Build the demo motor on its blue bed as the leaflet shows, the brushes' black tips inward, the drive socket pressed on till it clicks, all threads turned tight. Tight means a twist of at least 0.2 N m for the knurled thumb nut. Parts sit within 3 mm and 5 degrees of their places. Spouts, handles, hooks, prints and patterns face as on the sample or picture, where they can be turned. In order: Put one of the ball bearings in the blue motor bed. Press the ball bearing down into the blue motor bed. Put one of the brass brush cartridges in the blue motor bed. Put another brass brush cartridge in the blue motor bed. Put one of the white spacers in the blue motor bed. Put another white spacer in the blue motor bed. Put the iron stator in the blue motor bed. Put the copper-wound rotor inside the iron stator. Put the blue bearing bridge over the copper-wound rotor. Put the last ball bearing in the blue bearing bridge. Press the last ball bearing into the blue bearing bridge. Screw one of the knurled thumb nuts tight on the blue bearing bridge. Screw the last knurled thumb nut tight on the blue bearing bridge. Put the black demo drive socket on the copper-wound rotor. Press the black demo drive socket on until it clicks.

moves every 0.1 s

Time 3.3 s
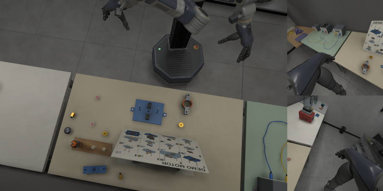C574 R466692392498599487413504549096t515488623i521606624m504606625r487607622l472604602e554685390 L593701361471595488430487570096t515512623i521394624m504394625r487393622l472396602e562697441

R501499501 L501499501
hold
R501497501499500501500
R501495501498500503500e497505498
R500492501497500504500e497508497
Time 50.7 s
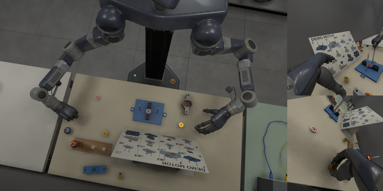C574 R393783304493598484592501462012t515532625i524559626m506559626r490540566l478539560e400746387 L569751292438578505547533582096t515512623i521394624m504394625r487393622l472396602e630737384

Rt500505499i500497499m500497499
Rt501514495i499494497m499494496r500500498l501500498
Rt502523491i498491496m499491494r500500497
Rt503525490i498489495m499489494r500500497l501500497
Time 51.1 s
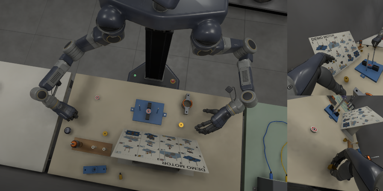C574 R393783304493598484592501462010t515533625i524558626m506558626r490540565l479539559e400746387 L569751292438578505547533582096t515512623i521394624m504394625r487393622l472396602e630737384

Rt503523491r500500497
Rr500500497l501500497
Ri497489496r500500497
hold
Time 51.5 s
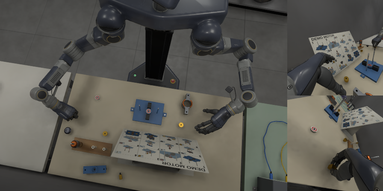C574 R393783304493598484592501462009t515534624i525558625m506558625r490540561l479539555e400746387 L569751292438578505547533582096t515512623i521394624m504394625r487393622l472396602e630737384

R500498501r500500497l500500498
R501492501
R503484503500499500500
R514478511500498500500i498488495r500501498l500501498
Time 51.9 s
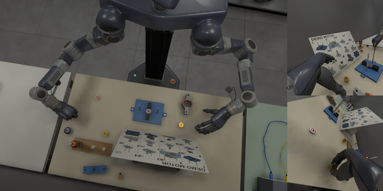C574 R394780304493598484593501462009t515534624i524558625m506558625r491540558l479539553e399746387 L569751292438578505547533582096t515512623i521394624m504394625r487393622l472396602e630737384

R526476520500498500500
R536481526500498500500
R540486529500498499500i498488496r499501499l500501499e512513522
R542490530500497499500e514514522
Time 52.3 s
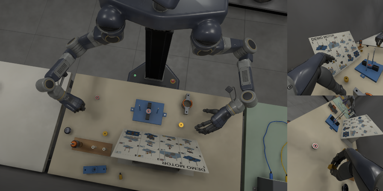C574 R408771314493598483594501465009t515534624i524558625m506558625r490541557l479541551e403750395 L570751292438578505547533582096t515512623i521394624m504394625r487393622l472396602e630737384

R543493531e517516520
R543494530501498500500t502522491r500502500l500501500e519517518
R542494530501497499500e520515516
R543495528500497499500e521515514
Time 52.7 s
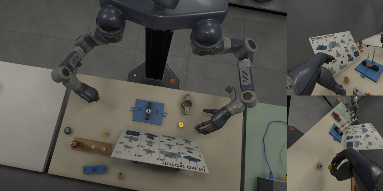C574 R424769325493598484595501468009t515534624i524558626m506558625r490542556l478542551e411757404 L569751292438578505547533582096t515512623i521394624m504394625r487393622l472396602e630737384

R545495526e522514511
R547494523501498500500
R548493519501497499500
R549493513500497499500e509507495
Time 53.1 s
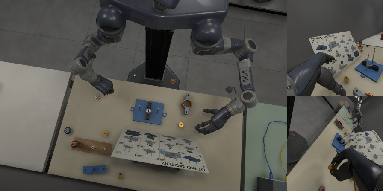C574 R447766336494598484596501472009t515534624i524558626m506558625r490543556l478542551e420763407 L570751292438578505547533582096t515512623i521394624m504394625r487393622l472396602e630737384

R550492507500497499500e493498491
R550492500500497499500e485494478
R549493494500498500500e486496462
R548493487500498500500e488495447
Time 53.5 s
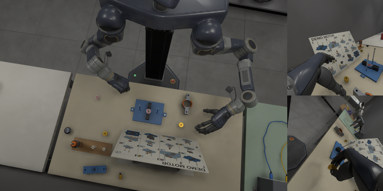C574 R469763337495599484597501476009t515534624i524558626m506558625r490543556l478542551e416762397 L570751292438578505547533582096t515512623i521394624m504394625r487393622l472396602e630737384

R546493481500498499500e491491438
R545493476500498499500
R544494474499498499500
R544497473499497499500
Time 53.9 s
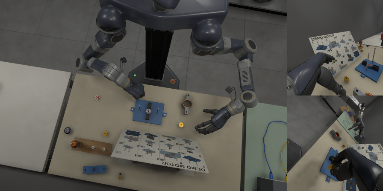C574 R489760327496599484598501479009t515534624i524558626m506558625r490543556l478542551e414757369 L570751292438578505547533582096t515512623i521394624m504394625r487393622l472396602e630737384

R543501474
R534513478499498500500
R524523484499498500500
R512524492499499499500
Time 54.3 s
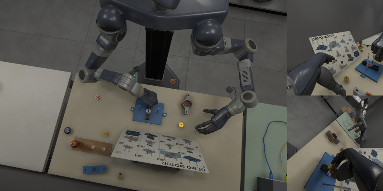C574 R503764318496599484598501482009t515534624i524558626m506558625r490543556l478542551e421755355 L570751292438578505547533582096t515512623i521394624m504394625r487393622l472396602e630737384

R502519498
R498510500
hold
hold
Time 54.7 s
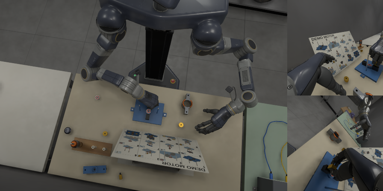C574 R505771317497599483598500483009t515534624i524558626m506558625r490543556l478542551e422758358 L570751292438578505547533582096t515512623i521394624m504394625r487393622l472396602e630737384

hold
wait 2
R498500501
Rt503522492i497487495r500500499
hold
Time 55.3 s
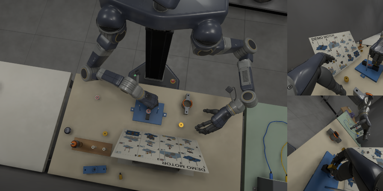C574 R505771317497599483598500483009t515534624i524558626m506558625r490543556l478542551e422758359 L570751292438578505547533582096t515512623i521394624m504394625r487393622l472396602e630737384

hold
R497501502498499496500
R496503503496498492500
R496504504494498491500e499512533
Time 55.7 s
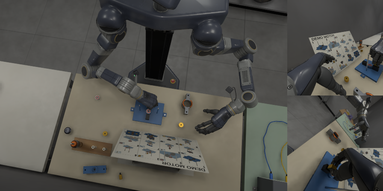C574 R505771317503598480599494484009t515534624i523557625m506557625r490543556l478542551e422761365 L570751292437578505547533582096t515512623i521394624m504394625r487393622l472396602e630737384

R497503503493499493500
R499502502495500496500
R500502501
R499502502
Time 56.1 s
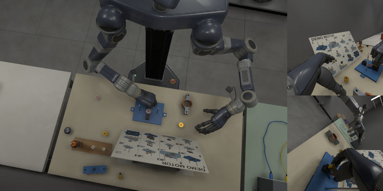C574 R504773317510596474598486486009t515534624i523557625m506557625r490543556l478542551e422764374 L570751292438578505547533582096t515512623i521394624m504394625r487393622l472396602e630737384

R498501503
R498500504
R498500504501500501500
R500501501506500505500
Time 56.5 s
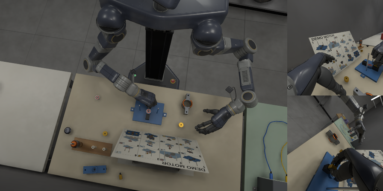C574 R504773318510596474598486485009t515534624i523558626m506557625r490543556l478542551e422765375 L570751292438578505547533582096t515512623i521394624m504394625r487393622l472396602e630737384

R502502498510500509500
R502503498507500507500
R500504499503500503500
R499505500
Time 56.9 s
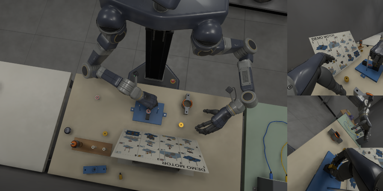C574 R505774317501599484599497485009t515534624i523557625m506557625r490543556l478542551e422761364 L570751292438578505547533582096t515512623i521394624m504394625r487393622l472396602e630737384

R499505500
R499504501
hold
hold
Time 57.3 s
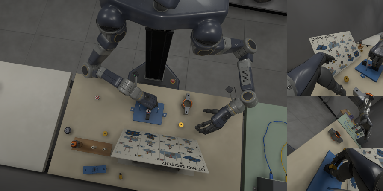C574 R505775317501599484599496485008t514534624i523557625m506557625r490543556l478542551e422761365 L570751292438578505547533582096t515512623i521394624m504394625r487393622l472396602e630737384

R499502501500500500500t502511497i499494498m500495498
R498501501t500499500i500499500m500499500
R498500501t500499500i500502500m500501500
R499499501t500497500i500503500m500502500
